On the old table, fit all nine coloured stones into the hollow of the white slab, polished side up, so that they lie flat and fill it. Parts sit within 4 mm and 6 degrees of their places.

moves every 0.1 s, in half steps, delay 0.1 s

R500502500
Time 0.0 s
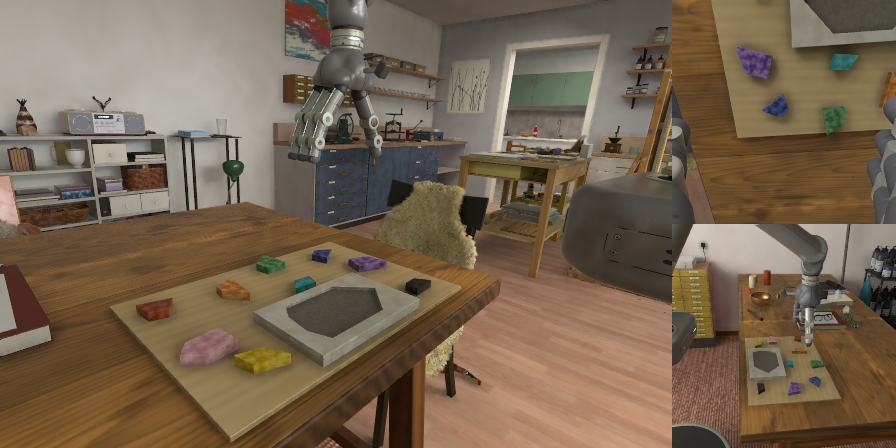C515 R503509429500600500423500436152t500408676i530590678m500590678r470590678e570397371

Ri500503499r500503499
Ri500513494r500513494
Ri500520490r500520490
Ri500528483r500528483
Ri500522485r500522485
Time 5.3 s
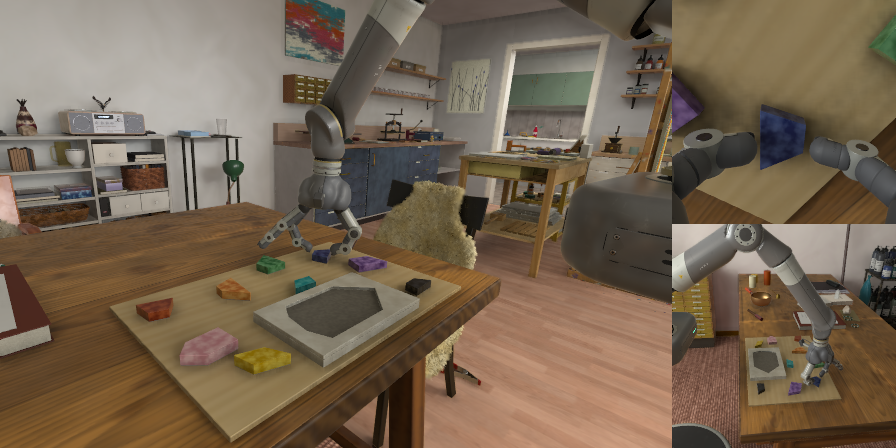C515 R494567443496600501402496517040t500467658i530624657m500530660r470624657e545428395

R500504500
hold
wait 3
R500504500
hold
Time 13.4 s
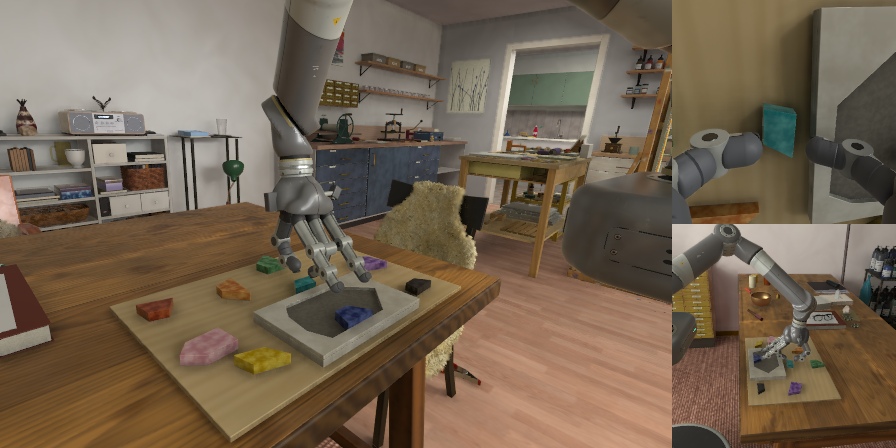C515 R488563403510599489565485426033t500471658i530622659m500527661r470622659e512443334

hold
R500516500
R500528500
R500526500
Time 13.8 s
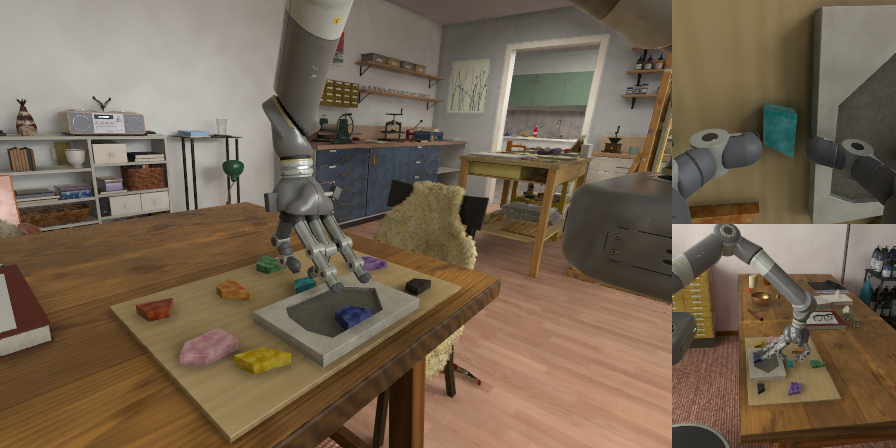C515 R488566403510599489565485426033t500471658i530622659m500527661r470622659e511444334

R500516500
R500508500
hold
hold
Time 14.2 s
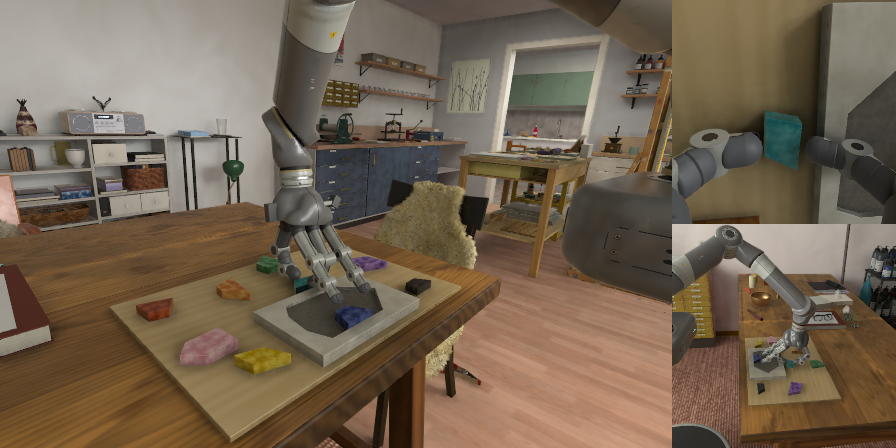C515 R488568403510599489566485426032t500471658i530622659m500527660r470622659e510445335

R502504501t500504500m500495500
Rt500505500
R500504500m500495500
Rt500503500m500495500
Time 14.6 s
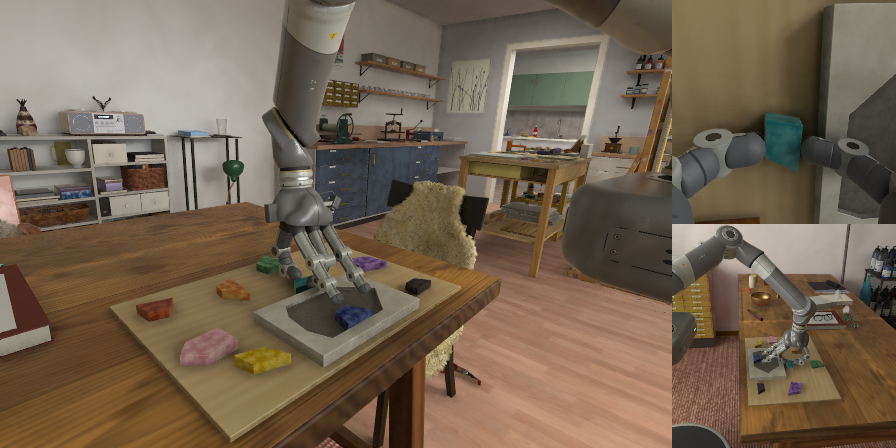C515 R488568403510599489566485426023t500475658i530622659m500522660r470622659e510446335

Rt500503500m500495500
Rt500499500i500502498m500498499r500502498
Rt500500498i500499500m500496497r500499500
Ri500495504m500495497r500495504
Rt500503498i500494505m500495498r500494505
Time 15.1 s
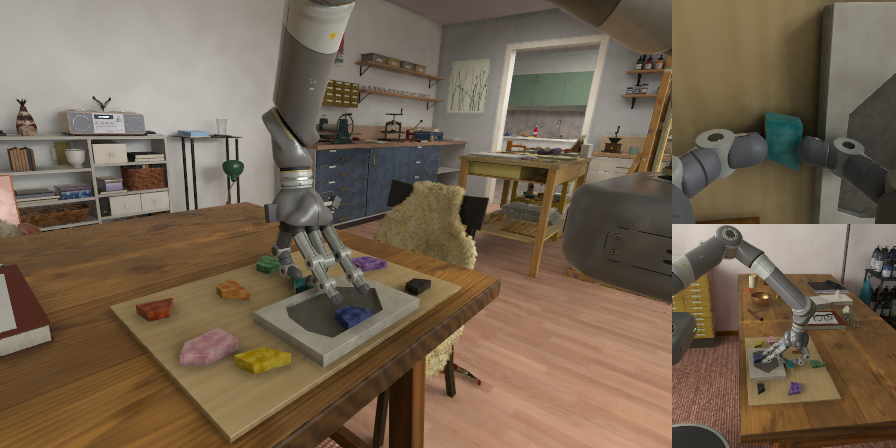C515 R488568403510599489566485426022t500475657i530618663m500520659r470618663e510446335

Rt500503499i500496503r500496503
R500496500i500497502m500496499r500497502
R501488498
R502474494t500503499
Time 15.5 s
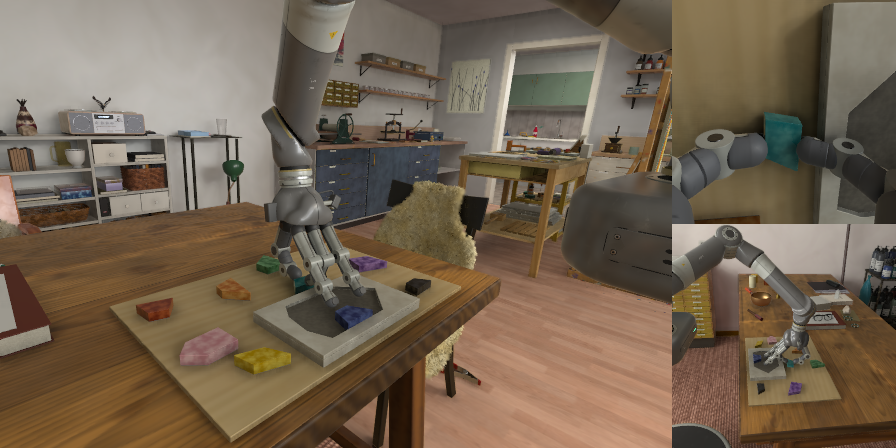C515 R488566403510599489566485426021t500475657i530609670m500520660r470609670e511445335

R499462483502498501500i500502499m500495498r500502499
R499460450502494501500
R500468419502492504500
R498484411502492504500
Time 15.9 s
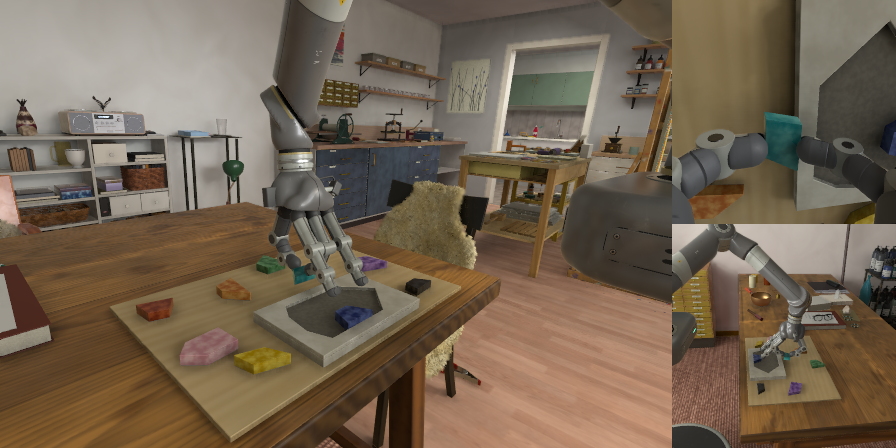C515 R488558390508599491569488429021t500475657i530611669m500520660r470611669e516436325

R499498421503492502500
R499508442503494499500
R500510460500496500500
R500508481
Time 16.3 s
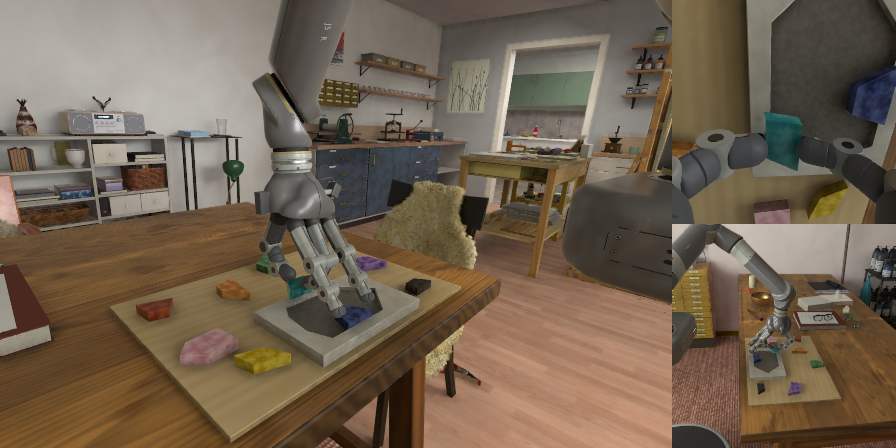C515 R488559378508599493572490431021t500475657i530611668m500520660r470611668e520433314

hold
hold
R501506503493500493500
R501510503487500487500t500502500i500501499m500496499r500501499
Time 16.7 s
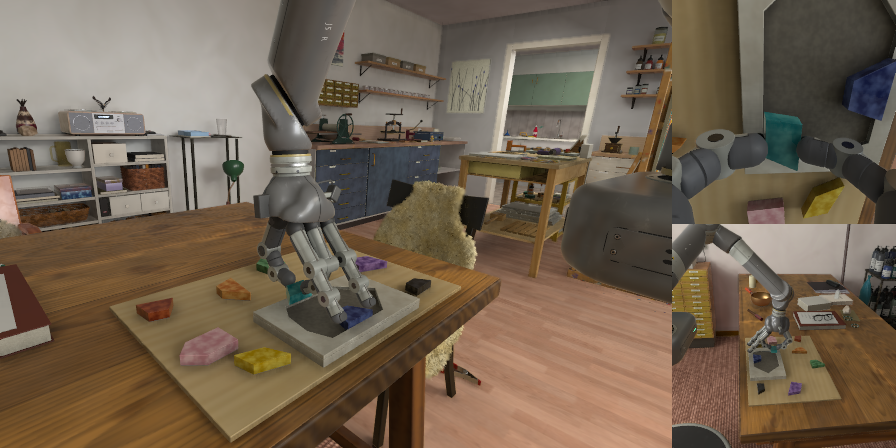C515 R488559378511599489572485432021t500475657i530611668m500520660r470611668e519434315

R501518503i500503498r500503498
R500524500497500498500m500497499
R501522498
R500518500i500503498r500503498
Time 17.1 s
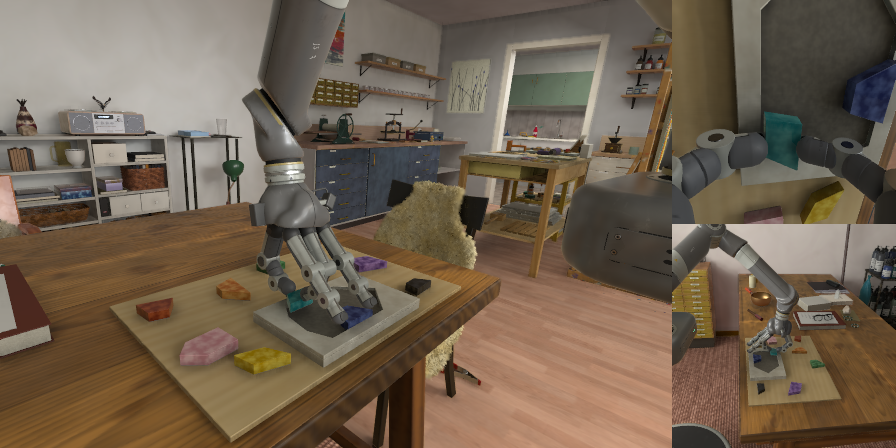C515 R488563378514598486571481432021t500475658i530614666m500520661r470614666e516438318

R497514501t500501499
R497510501i500503497r500503497
hold
Rt500501500i500503497r500503497
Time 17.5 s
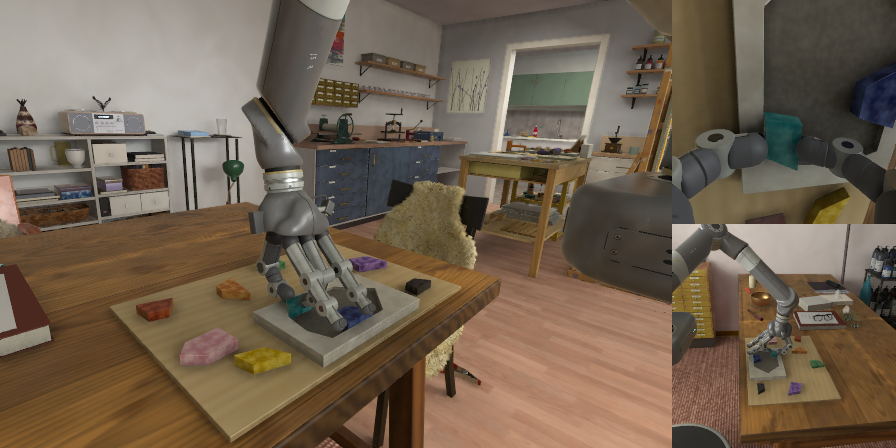C515 R487565379513598486571481432021t500475658i530613666m500520660r470613666e515439319

Ri500505496r500505496
hold
R500504500i500505496m500498499r500505496
Rt500501500i500501500m500499500r500501500
Rt500499500i500498501m500501500r500498501
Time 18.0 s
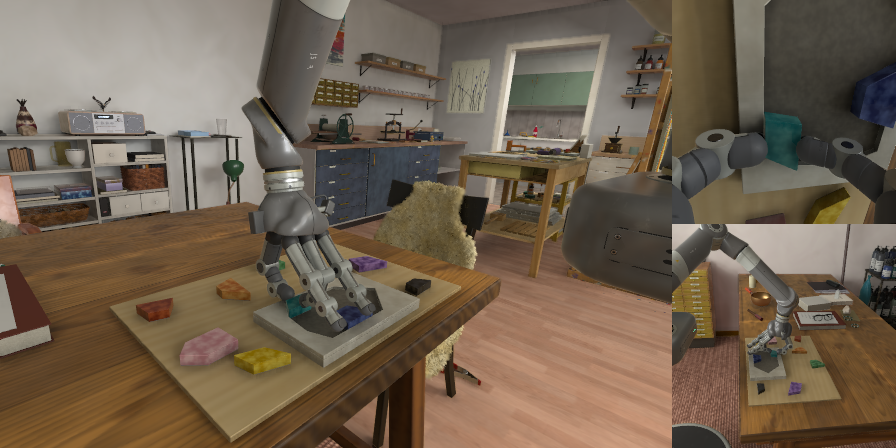C515 R487565378513598486571481432021t500475658i530614666m500520660r470614666e515439319

Rt500497500m500502500
R500500500t500496500i500497502m500504500r500497502
R500490500t500495500i500497502m500505500r500497502
R499478502500498500500t500493500i500505497m500509500r500505497
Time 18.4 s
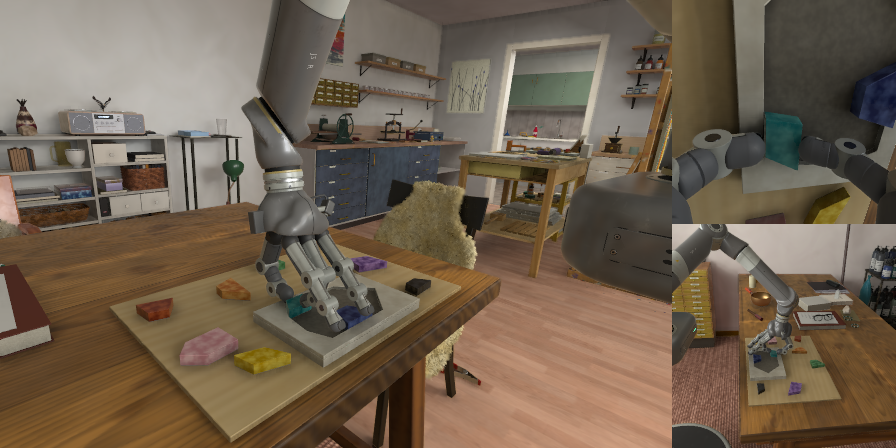C515 R487564379513598486571481432028t500472658i530611668m500523660r470611668e516438318

R490476505502486501500t500496500i500510492m500507500r500510492
R479480510502472501500i500512491r500512491
R465488518502454501500i500508493r500508493
R455496525502438504500i500505496r500505496
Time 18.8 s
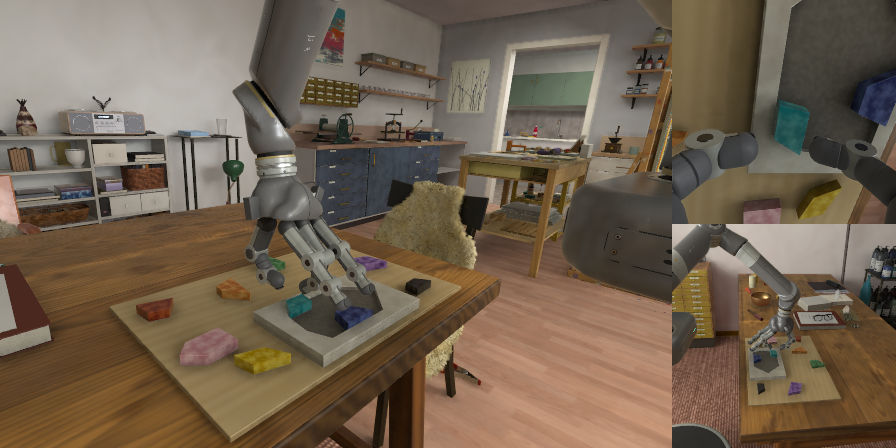C515 R481559382515598492587483455039t500468657i530622659m500530660r470622659e517436320

R444500531502424504500
R438502533501416506500i500502498r500502498
R437502535500414507500
R438502536500414507500
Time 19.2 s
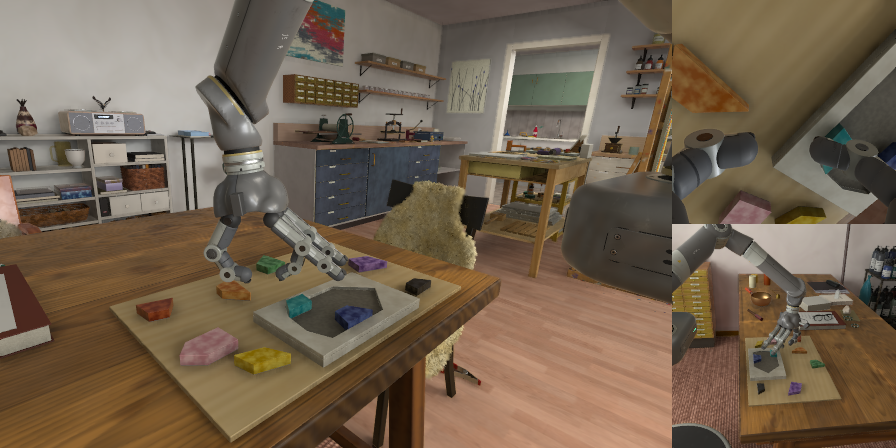C515 R468559390513599502598486517039t500468658i530622659m500530660r470622659e515437328

R442508531500422507500i500503497r500503497
R449516527498432506500
R463520521499448504500
R476522515499466504500
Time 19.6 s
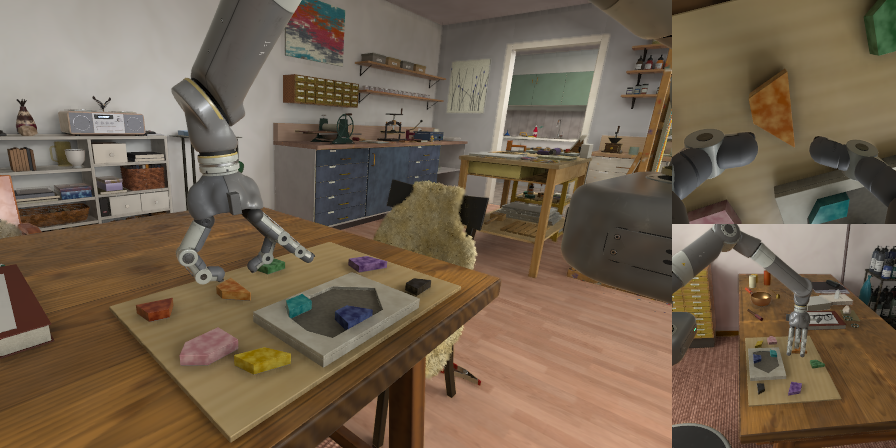C515 R458561395509599506581489558039t500468658i530622660m500530660r470622660e513439336

R488514507499484502500i500504496r500504496
R498506503
hold
R501502498i500503497r500503497
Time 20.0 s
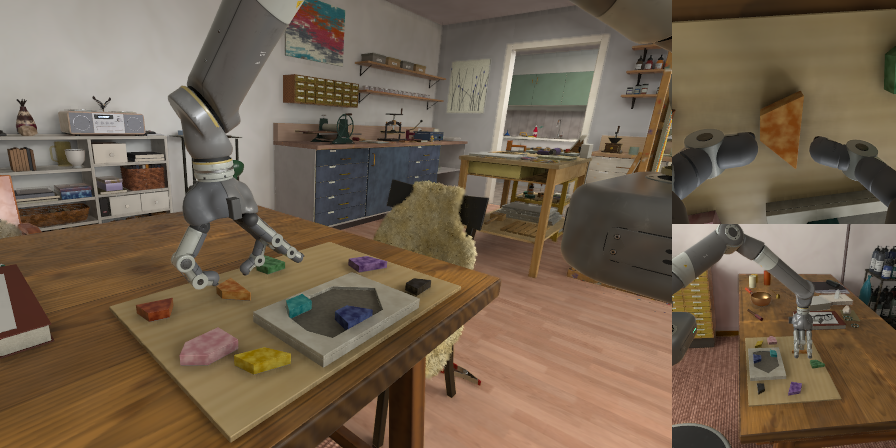C515 R456563396508600506576490564039t500468658i530622660m500530660r470622660e513441338

R501504498
R500516500503498499500i500503497r500503497
R500526500504498498500
R500524500
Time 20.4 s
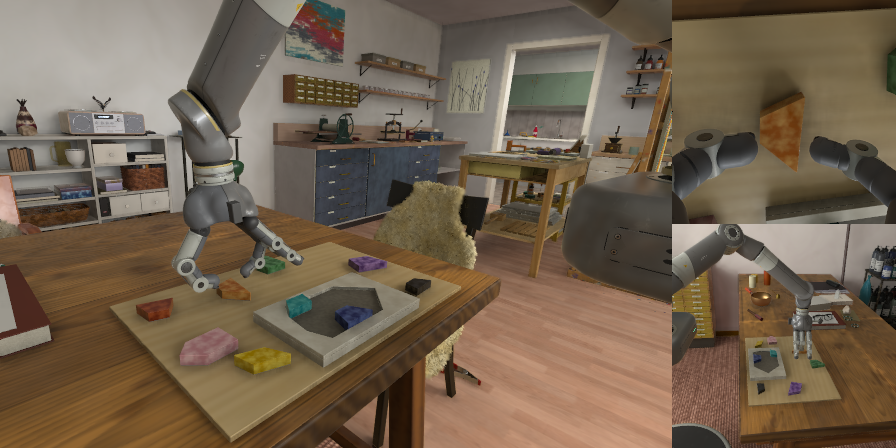C515 R456566396509599508576489564039t500468658i530621660m500530660r470621660e512442337

R500516500501500498500i500503497r500503497
R502508501
R500504500
Ri500503497r500503497
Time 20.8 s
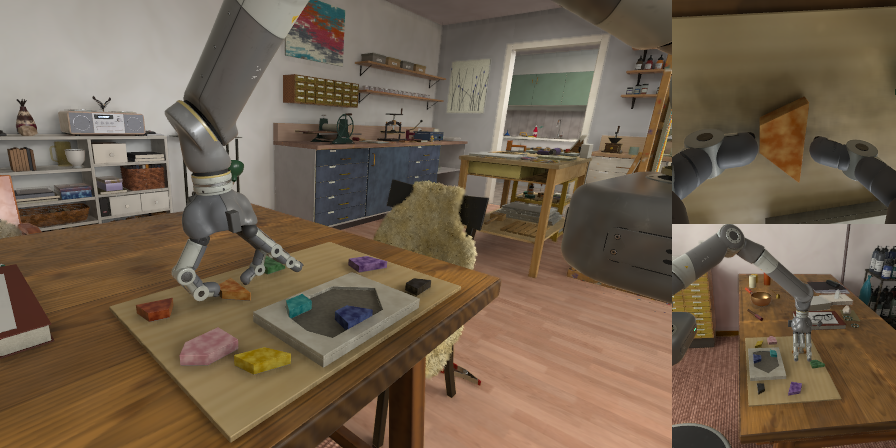C515 R456568396509599508576488564039t500468658i530619662m500530660r470619662e511444337

hold
Rt500504500i500505495m500495499r500505495
Rt500505500
R500504500m500495500
Rt500504500m500495500
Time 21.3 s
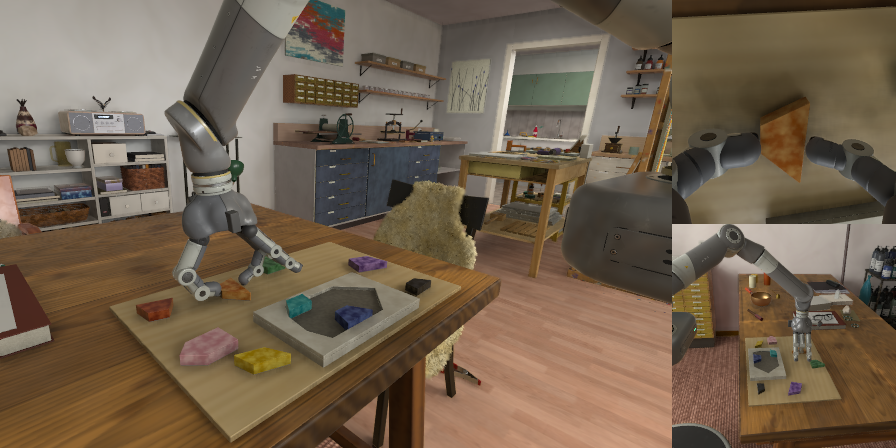C515 R456568396509599508576488564031t500472658i530619662m500526660r470619662e511444337

Rm500499500
Rt500499500i500505496m500498499r500505496
Rt500500499i500502499m500495498r500502499
Ri500497502r500497502
Rt500502499i500493505m500495498r500493505
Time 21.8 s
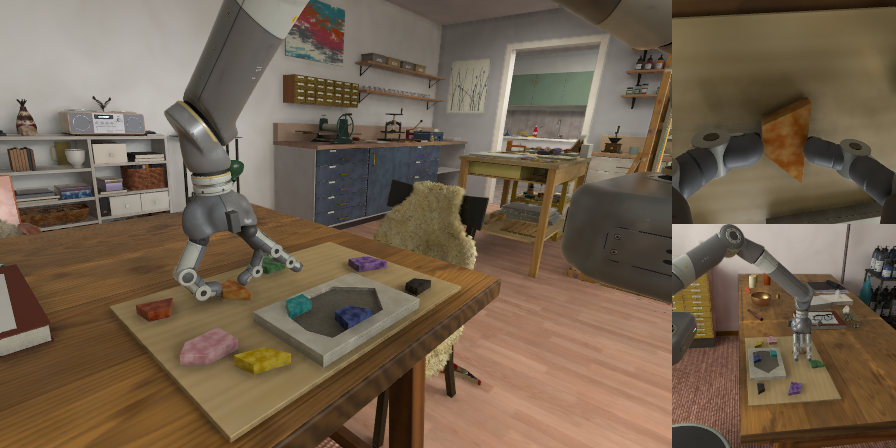C515 R456568396509599508576488564030t500472658i530621661m500525660r470621661e511444337

Rt500503499i500492506m500495499r500492506
R500502500i500492506r500492506
R500496500i500492505r500492505
R502488501i500493505r500493505
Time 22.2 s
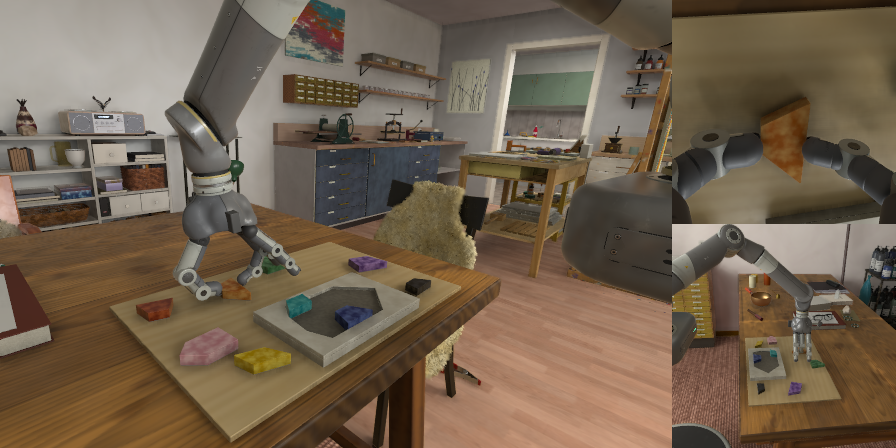C515 R456568396509599508576488564029t500472657i530611668m500524660r470611668e511444337

R507474500500494500500t500503499i500495503m500495498r500495503
R518462495500484500500i500495503r500495503
R552460486499460502500i500498501r500498501
R585466479499432502500i500498501m500494498r500498501
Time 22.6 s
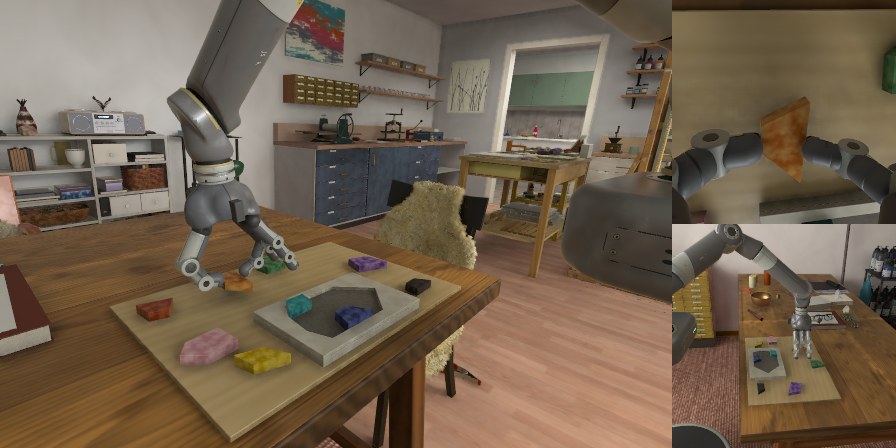C515 R462560394507599509565488575029t500472658i530604672m500524660r470604672e516434336

R602482476498420499500
R603496474498418499500
R601502473498418499500i500498501r500498501
R603502474497420498500
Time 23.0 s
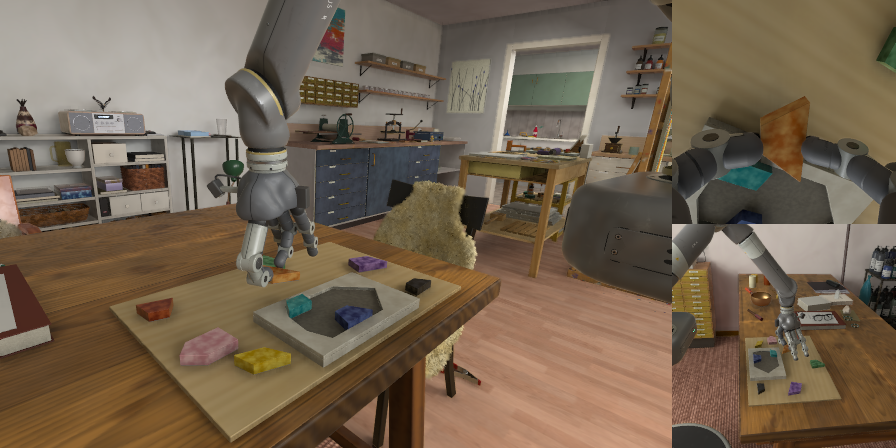C515 R481558389501599511515489598029t500472658i530603673m500524661r470603673e532414340

R603502474497420498500
R599502476498420499500
R592504479498426499500i500498501r500498501
R581508481498436496500
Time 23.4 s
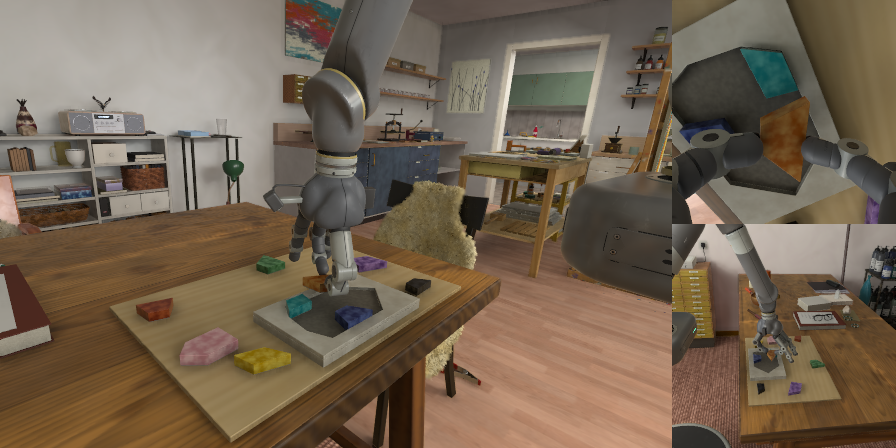C515 R506558383494599508449490585029t500472658i530601673m500524661r470601673e547403350

R559510486498452496500
R540508490498468499500
R520504494498484499500
hold
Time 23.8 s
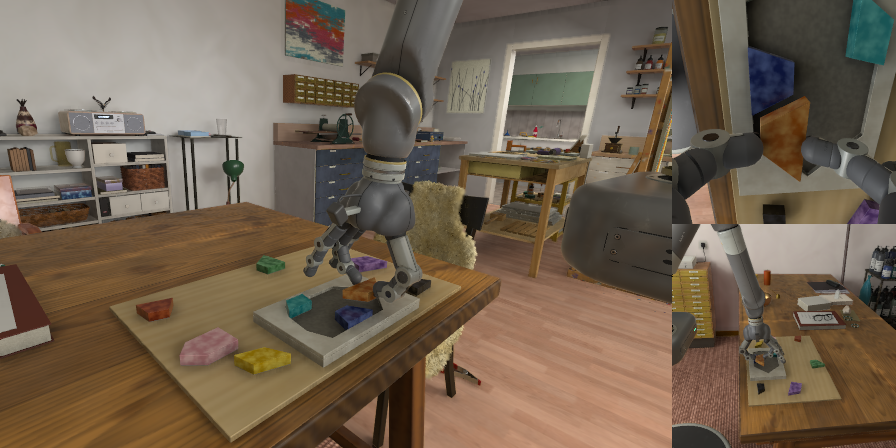C515 R515559381493600506428491569029t500472658i530600674m500524661r470600674e552400355

R500504500
hold
hold
hold
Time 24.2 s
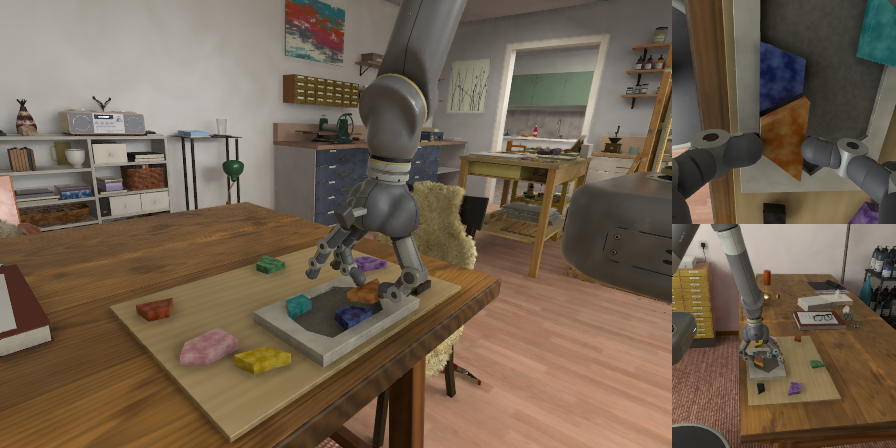C515 R516559380494600506427491568029t500472658i530600674m500524661r470600674e552400355

R500506500505502503500
R502510501507502507500
R502516501
R500522500
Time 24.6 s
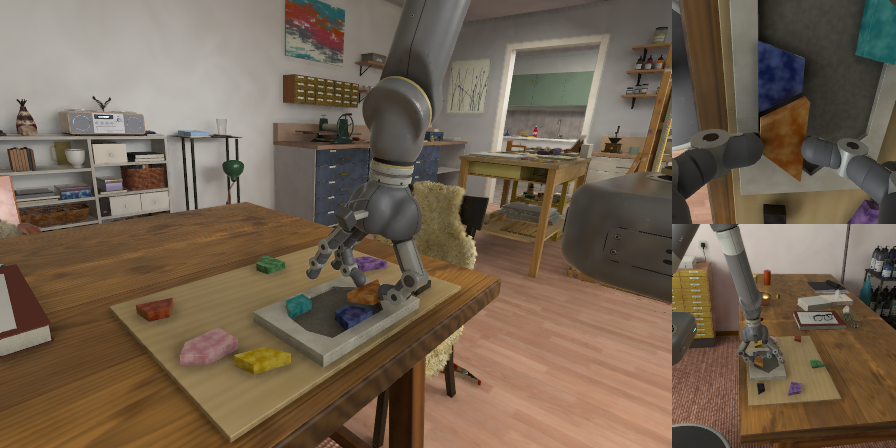C515 R516561381491599509428487569029t500472658i530600674m500524661r470600674e551401355

R500522500
R500518500
R503512499
R503510499
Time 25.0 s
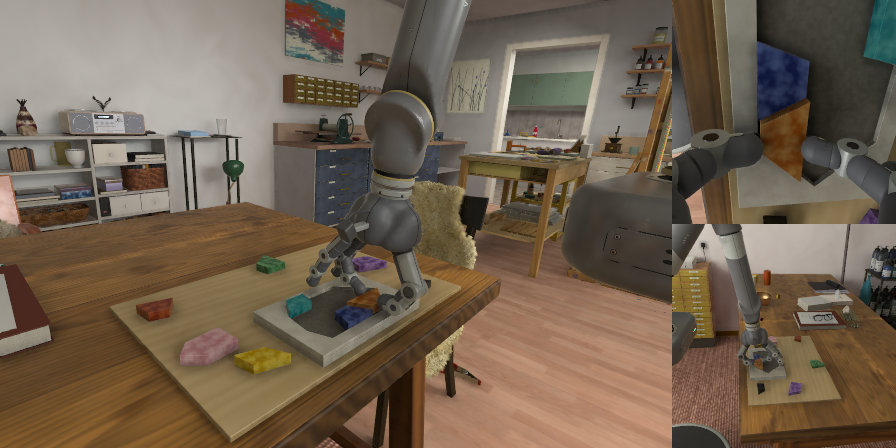C515 R516564381491599509428487569029t500472658i530600674m500524661r470600674e548403357

R501506498
hold
hold
R502504501t500502500m500495498
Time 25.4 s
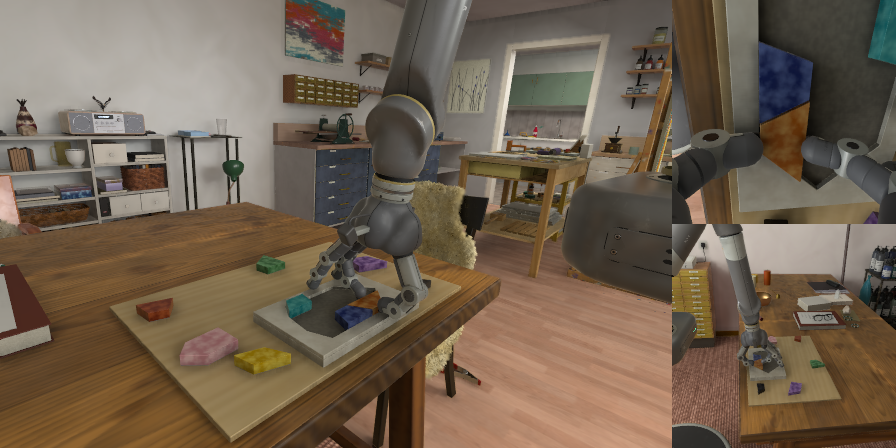C515 R516565380491599509428487569029t500472658i530600674m500524661r470600674e547404357

Rt500501500m500498499
Rt500499500m500501500
R501500498t500498500m500503500
R500490500m500502500
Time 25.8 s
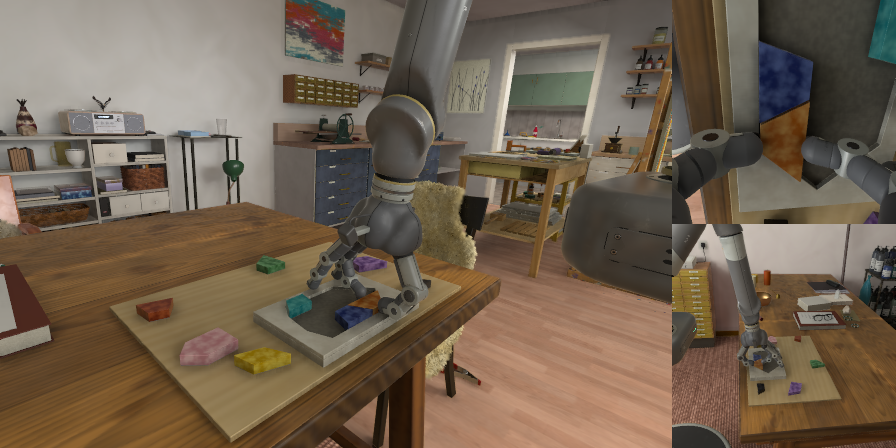C515 R516565380491599509428487569030t500471658i530600674m500525661r470600674e548404357

R501480503t500499500i500504498m500503500r500504498
R510476511t500501500i500514491m500501500r500514491
R524480522t500501500i500516490r500516490
R536488540502498501500i500516489r500516489
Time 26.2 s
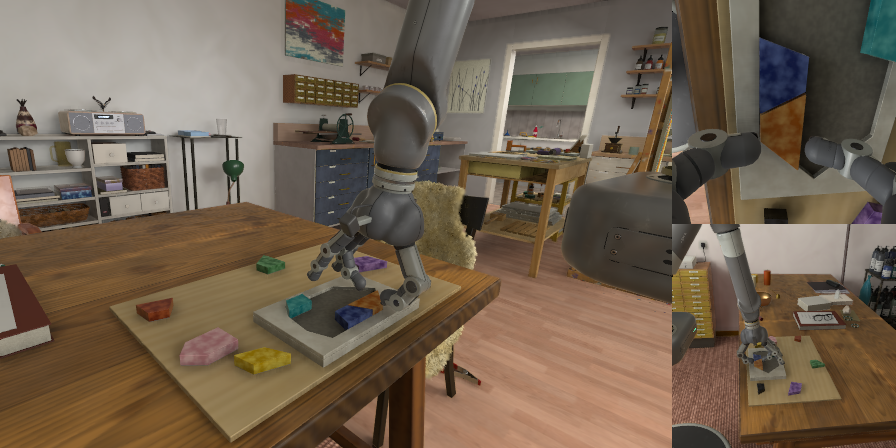C515 R519560383491599509428487569033t500471658i530611667m500527661r470611667e553400356

R549496553i500512491r500512491
R558500564500496500500i500508493r500508493e547490542
R564504570500496500500e546492547
R560510565i500503497r500503497e542498549
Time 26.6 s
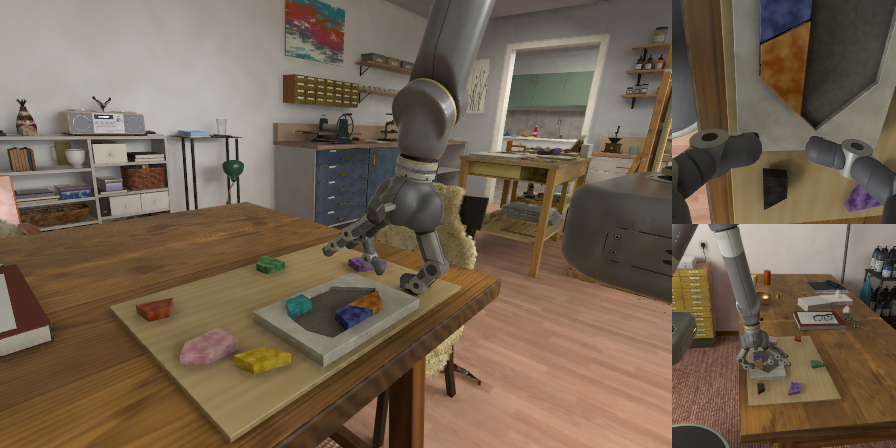C515 R529559394490599509427486567033t500471658i530622659m500527661r470622659e562399367

R553518558502498501500e538504548
R540522545e528506542
R528520530e518506531
R515514514500500500500e508502513
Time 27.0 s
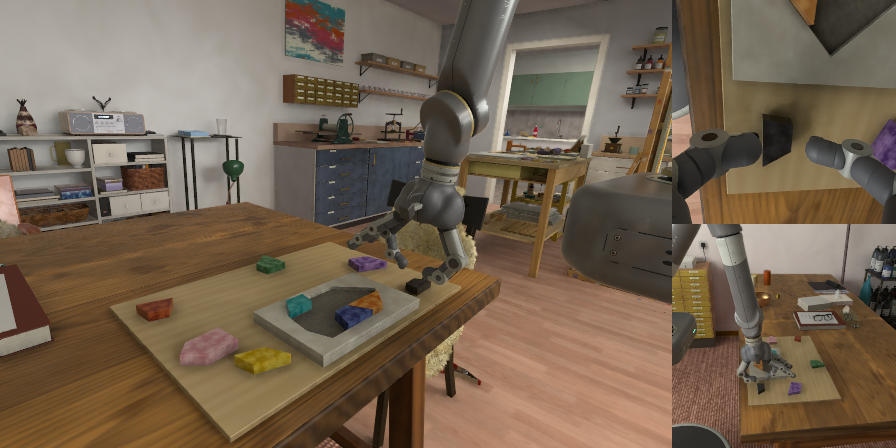C515 R540562406489599510426485565033t500471658i530624657m500527661r470624657e568401378

hold
hold
hold
R500516500
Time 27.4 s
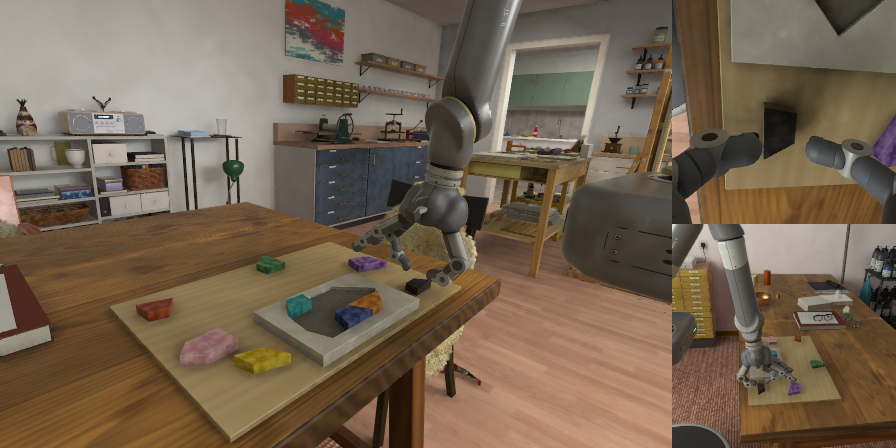C515 R541563407489599510426485565033t500471658i530624657m500527661r470624657e568402379

R500528500
R500526500
R500514500
R500508500
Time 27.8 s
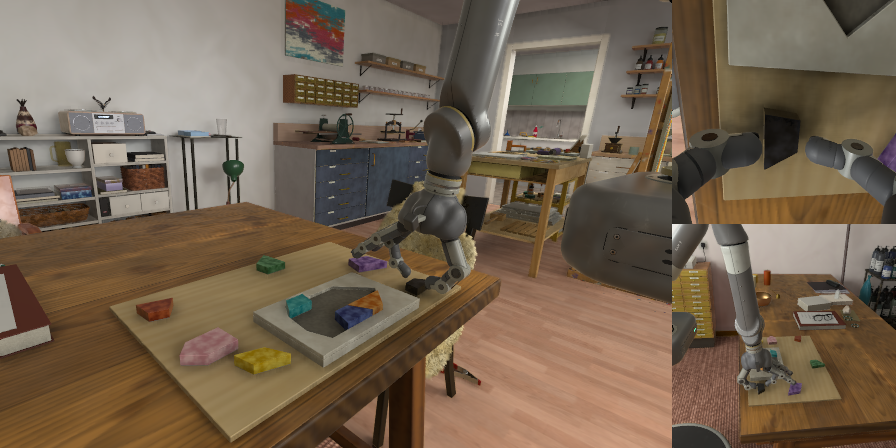C515 R541567407489599509426486566033t500471658i530624657m500527661r470624657e565405383

hold
hold
hold
Rt500504500m500495499
R500504500t500505500m500494499
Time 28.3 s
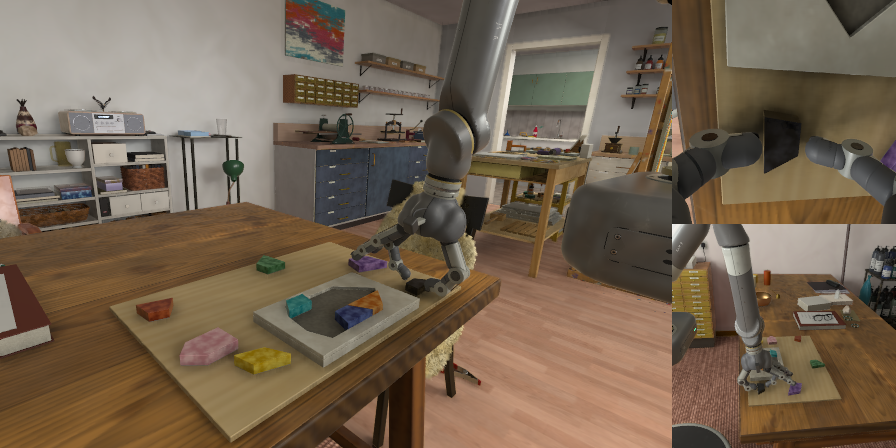C515 R541568407489599510426485566032t500471658i530624657m500527661r470624657e565405383

hold
Rt500504500m500495500
Rm500495500
Rt500498500m500499500
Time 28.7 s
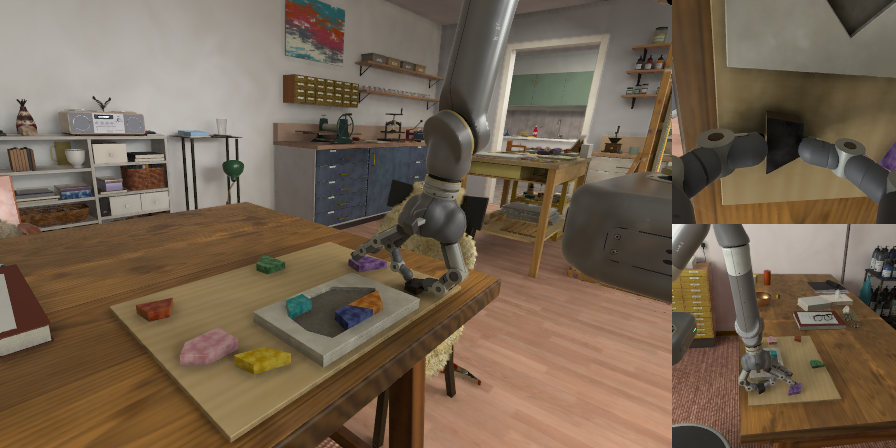C515 R540568407489599510426485565022t500476658i530624657m500521660r470624657e565405383

Rt500500498i500498502m500497498r500498502
Rt500501498i500493506m500496497r500493506
hold
Rt500503499i500492506m500495498r500492506
R500496500i500492506r500492506
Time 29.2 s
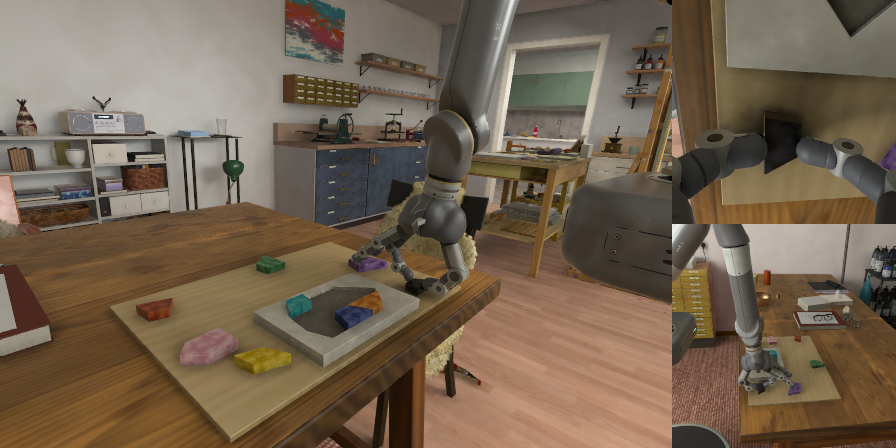C515 R541568407489599510426485566022t500475657i530619662m500520659r470619662e565405383

R500486500i500492506r500492506
R495472497i500492505r500492505
R484464492i500492505r500492505
R454464479i500492505r500492505
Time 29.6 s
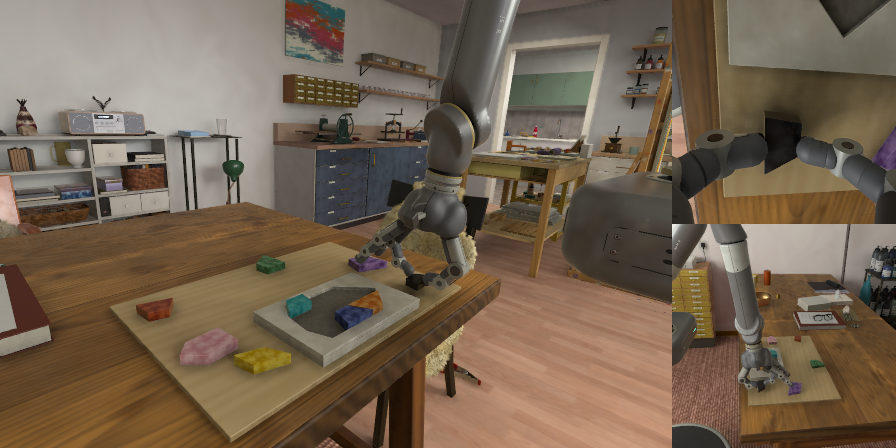C515 R540563406489599510426485566021t500475657i530609669m500520660r470609669e567401377

R425470468498502499500i500492504r500492504e478482435
R409484460498502496500e463494443
R405496459498502496500
R404502457
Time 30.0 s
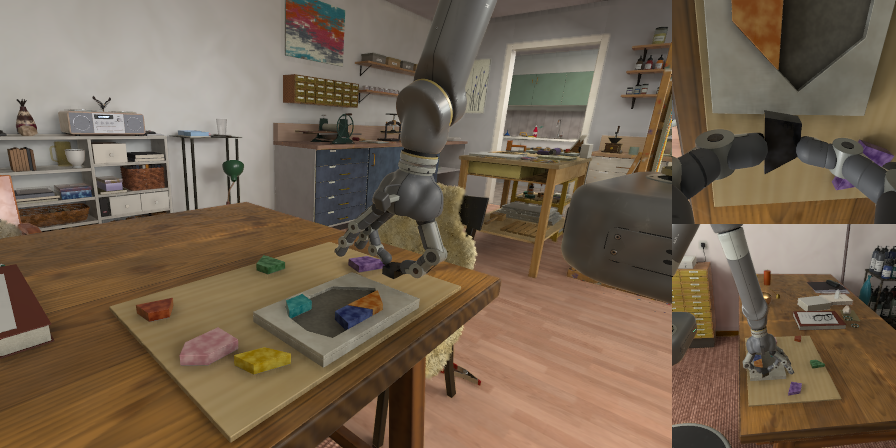C515 R523558399491599509426487567021t500475657i530600673m500520660r470600673e558400365

R402502456498502499500
R410504458
R420506465
R438508474500500500500
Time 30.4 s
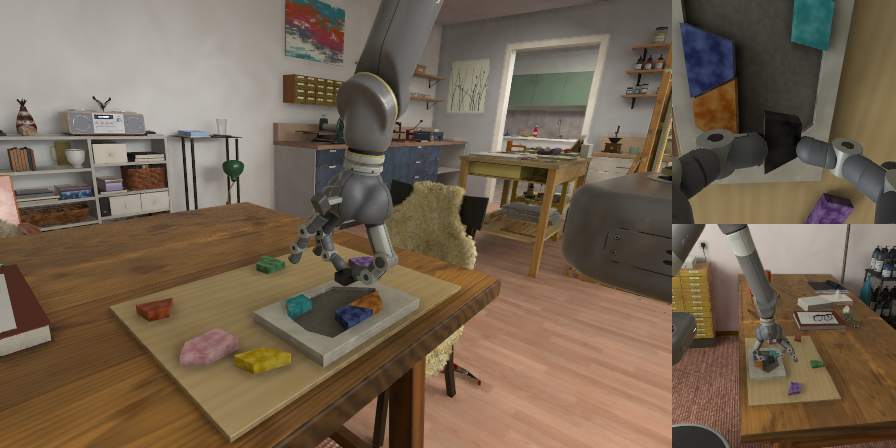C515 R502558390492599508427489568021t500475657i530600673m500520660r470600673e547404357

R459508483498502499500
R478506490
hold
hold
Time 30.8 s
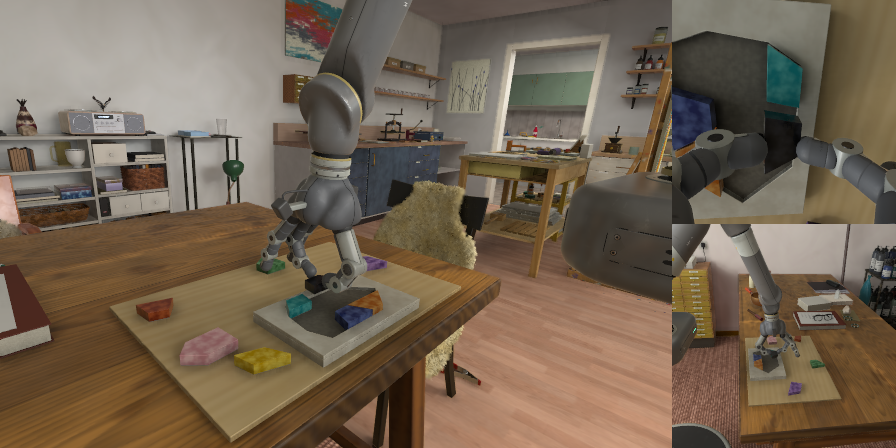C515 R494559386493600507428490569021t500475657i530600673m500520660r470600673e543407356

hold
R499506502
R499510502
R501518503
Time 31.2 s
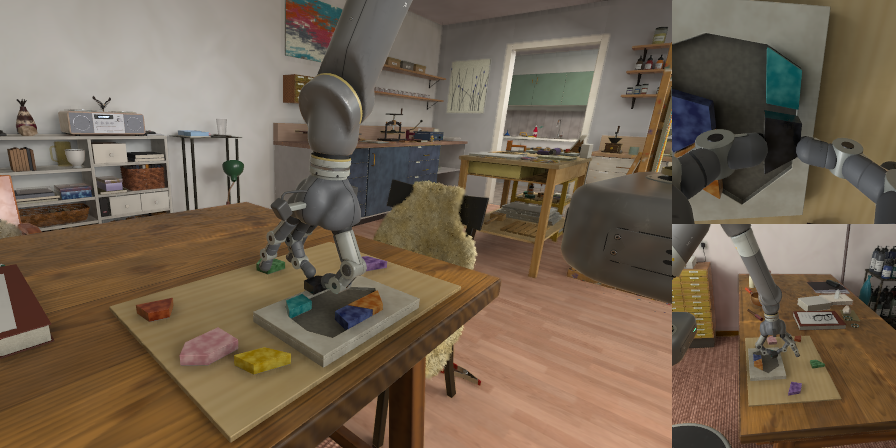C515 R494559386493599507428490568021t500475657i530600673m500520660r470600673e542407356

R502524501
R500524500
R500518500
R500512500
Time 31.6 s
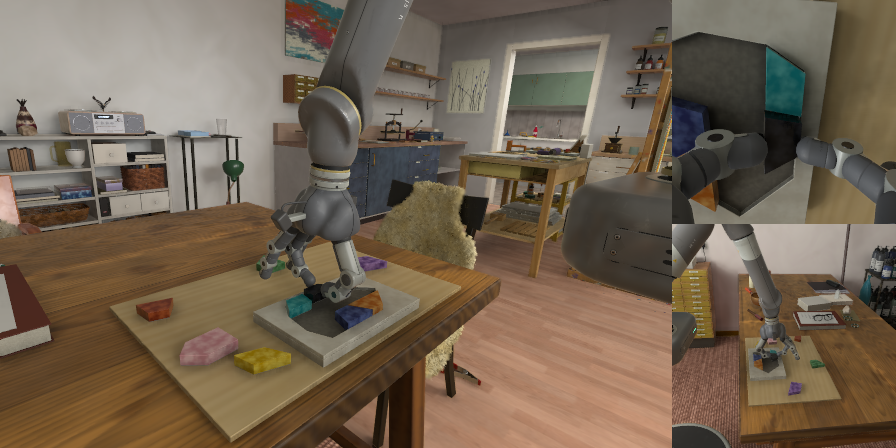C515 R494564387493599507428490568021t500475657i530600673m500520660r470600673e540410358

R499510502
hold
hold
hold
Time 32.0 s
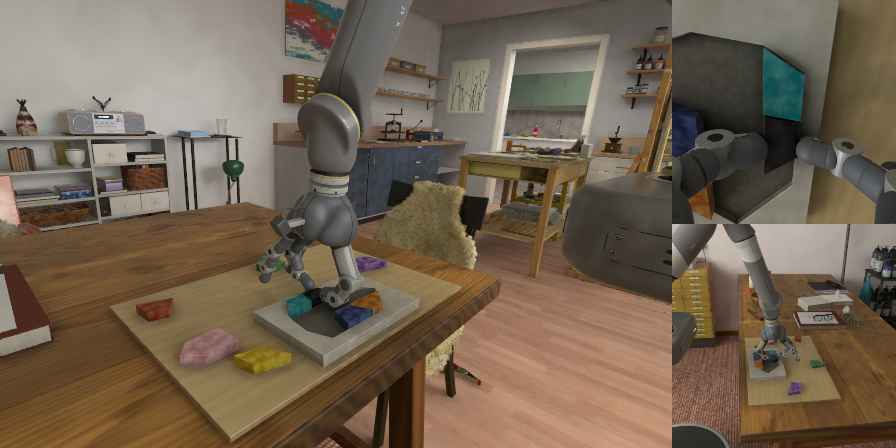C515 R494565387493599507428490568021t500475657i530600673m500520659r470600673e539410358

R500504500t500501500m500498499
R500506500t500499500m500499500
R500504500t500498500m500502500
R500500500t500497500m500503501
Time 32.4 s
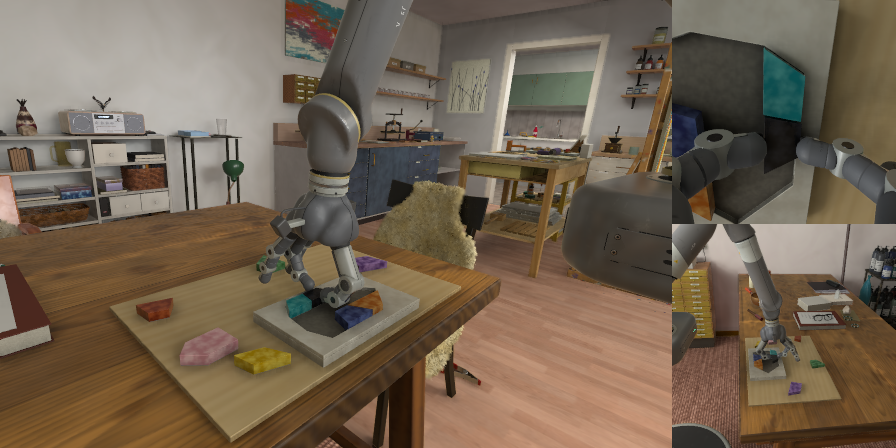C515 R494565387493599507428490568023t500474658i530600673m500520659r470600673e539410358

R500490500t500496500m500505500
R501478503t500492500i500507496m500509500r500507496
R507476514500502500500t500492500i500514492m500511500r500514492
R516480530500506500500i500515491r500515491
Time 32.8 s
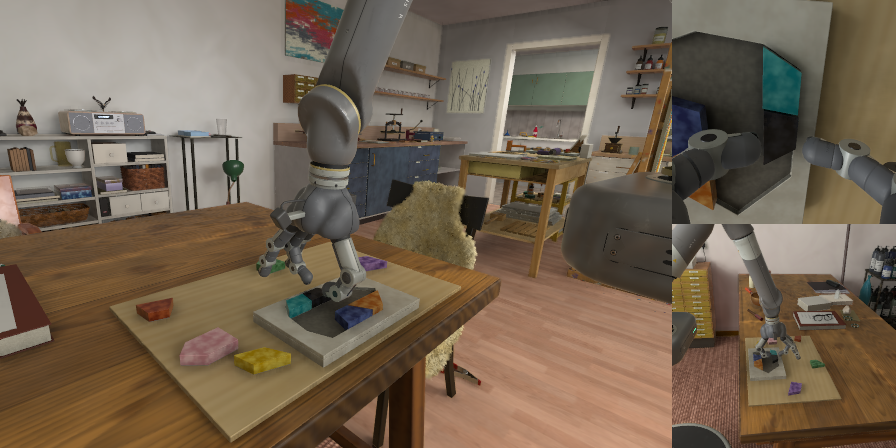C515 R495560389492599507429489569040t500467658i530609669m500530660r470609669e542408357

R528488552498512499500i500513491r500513491
R537494572497516498500i500511492r500511492
R543498588497518498500i500509493r500509493
R550502595498520496500i500506495r500506495
